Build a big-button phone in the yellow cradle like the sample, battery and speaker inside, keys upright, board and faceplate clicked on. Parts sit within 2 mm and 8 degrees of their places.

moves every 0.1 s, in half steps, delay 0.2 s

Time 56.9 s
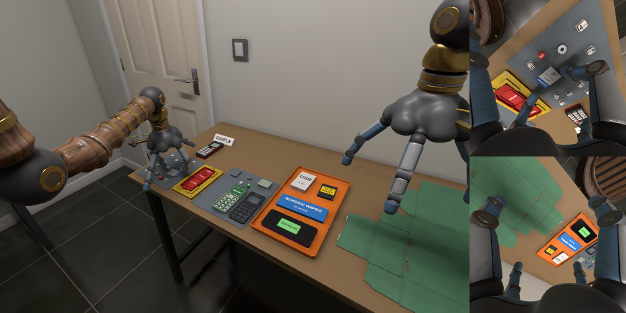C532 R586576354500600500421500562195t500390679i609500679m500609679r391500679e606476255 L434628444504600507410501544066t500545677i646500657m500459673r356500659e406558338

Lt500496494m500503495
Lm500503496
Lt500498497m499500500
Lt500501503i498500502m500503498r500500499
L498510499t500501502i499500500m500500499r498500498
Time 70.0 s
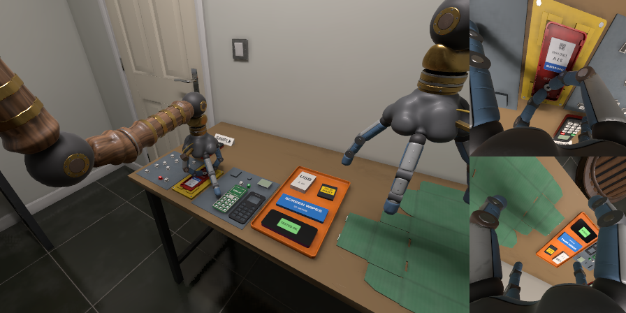C532 R586576354500600500421500561195t500390679i609500679m500609679r391500679e606476255 L465634440500600500410500457013t500517662i644500659m500484663r359500661e415556348

Li503500497
hold
hold
hold
L501476496500502500500
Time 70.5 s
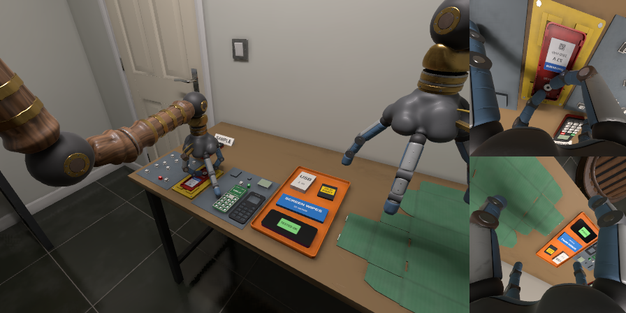C532 R586576354500600500421500561195t500390679i609500679m500609679r391500679e606476255 L465634440500600500410500457019t500519662i644500660m500481662r354500657e415556348

L506456487500510500500t500504500m500497500
L523462465500530500500t500509500m500491500
L540482437500552500500t500514500m500486500
L555494416500568500500t500513503m500487503
L564498406500576500500t500508503
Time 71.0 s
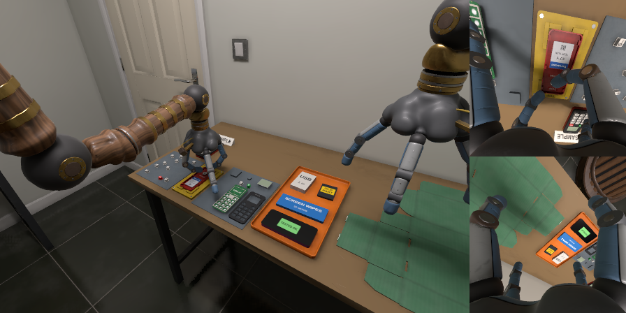C532 R586576354500600500421500562195t500390679i609500679m500609679r391500679e606476255 L469627435500600501404500472030t500525662i643500660m500475662r354500657e414556346

L564500403500578500500
L562500409501576498500
L552502424500564500500
L538500443500548500500
L519500467500526500500
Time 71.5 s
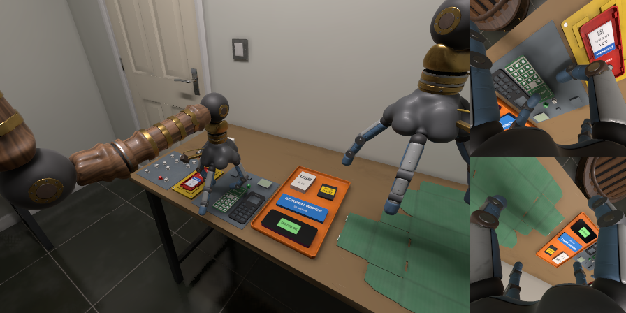C532 R586576354500600500421500561195t500390679i609500679m500609679r391500679e606476255 L486627410501600502409500542051t500536665i643500660m500465665r354500657e412558336

L505500486498510499500
hold
hold
L500514497
L502530494497502500500
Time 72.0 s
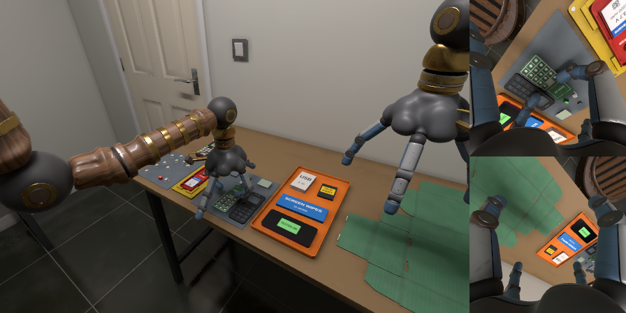C532 R586576354500600500421500561195t500390679i609500679m500609679r391500679e606476256 L491627404501600501418500558051t500536665i643500660m500465665r354500657e412558334

L502532494
L500524497500502500500
L498514499
L496504499500500500500
hold
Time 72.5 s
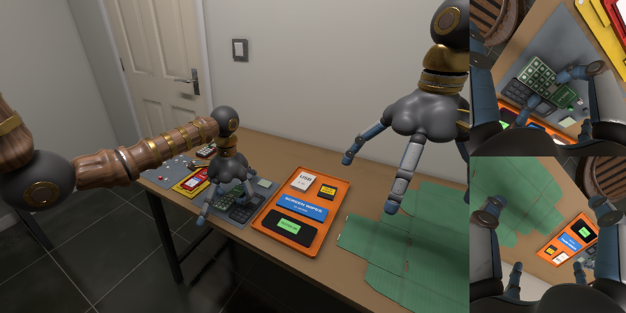C532 R586576354500600500421500561195t500390679i609500679m500609679r391500679e606476256 L491634403500600500419500559051t500536665i643500660m500465665r354500657e412558334

Lt500498498i503500498m500502498
L498498499m500505498
hold
Lt500500501
Lt500501501m500506499
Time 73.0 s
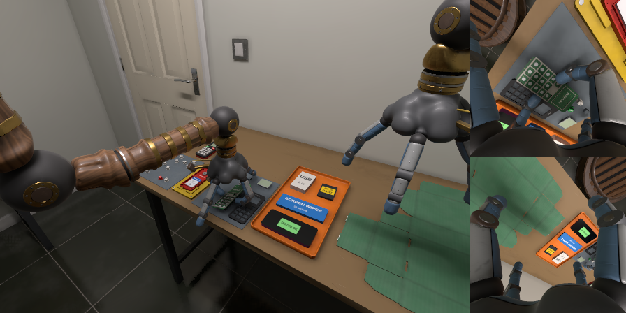C532 R586576354500600500421500561195t500390679i609500679m500609679r391500679e606476256 L491634403500600500419500559047t500534664i645500658m500468664r354500657e412558334

Lt500499500i498500502m500502498r501500501
Lt500499500i495500504m500501499r503500503
Lt500497497i494500505m500501499r504500503
Li494500505r504500503
Lr503500502
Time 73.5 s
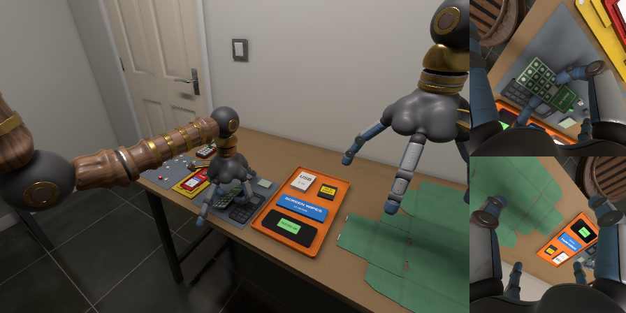C532 R586576354500600500421500561195t500390679i609500679m500609679r391500679e606476256 L491634403500600500419500559043t500534665i643500660m500472662r356500659e412558334

Li497500502r505500504
Lt500500501i507500494m500501501r495500496
Lt500497501m500503501
Lm500504501
Lt500496500m500504500
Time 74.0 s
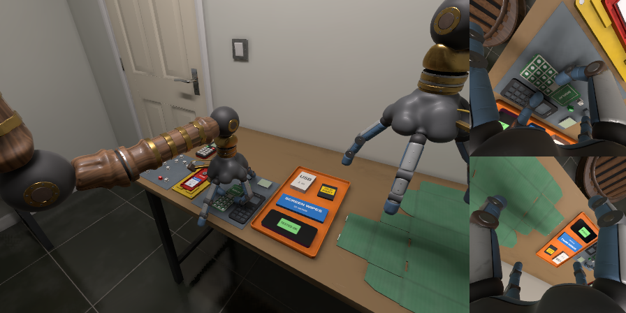C532 R586576354500600500421500562195t500390679i609500679m500609679r391500679e606476256 L491634403500600500419500559040t500532662i641500661m500473662r358500661e412558334

Lt500495500m500505500
Lt500495500m500499500
L496488502t500504500m500491500
L491462506501500498500t500510503m500485503
L490454507m500489503
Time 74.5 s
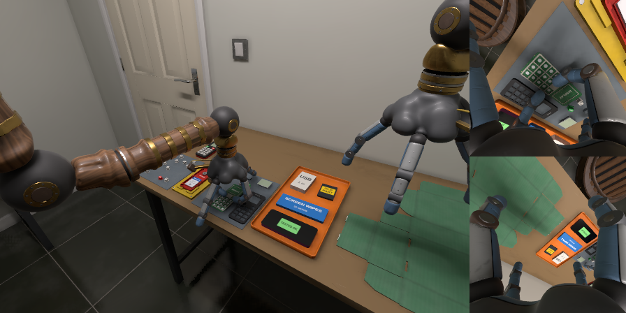C532 R586576354500600500421500561195t500390679i609500679m500609679r391500679e606476256 L491633403500600500419500559029t500525663i646500658m500477663r354500658e412558334

L491474506501502498500
L494492505
hold
hold
hold
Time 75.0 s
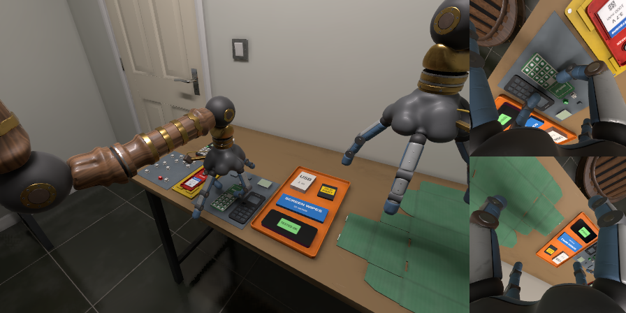C532 R586576354500600500421500561195t500390679i609500679m500609679r391500679e606476256 L490627405501600501420500559051t500535666i646500658m500464666r354500658e411558334

L497516500
L494532501501498498500
L494534501
L497524500
L497512500
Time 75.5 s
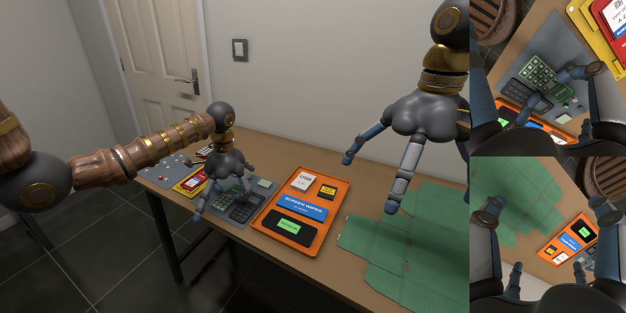C532 R586576354500600500421500561195t500390679i609500679m500609679r391500679e606476256 L489631405501600501419500559051t500535666i646500658m500464666r354500658e411558334

hold
hold
Lt500496497m500503497
Lt500494497m500505497
hold
Lt500502501m500501500
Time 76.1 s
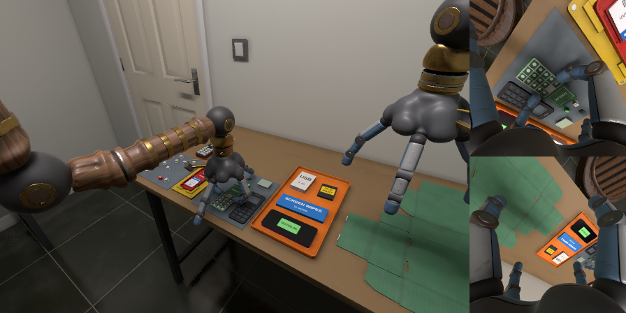C532 R586576354500600500421500561195t500390679i609500679m500609679r391500679e606476256 L489634405501600502419500559050t500534665i646500658m500465665r354500658e411558333

Lt500502500i497500503m500502499r502500502
Li495500505r504500503
Li493500506
Lt500498498i496500503m500502498r503500503
Li499500501r505500504
